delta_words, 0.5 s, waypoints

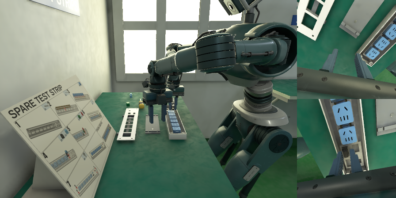R 133 365 1013, 0 100 -1, -100 0 0, 18. L 36 315 736, 0 100 0, 94 -1 35, 43. Base. Camera 402, 0 30 96, 100 0 0

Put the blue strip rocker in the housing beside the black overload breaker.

R left 16 up 21 away 21 tipaway 0 close 1 B500500500
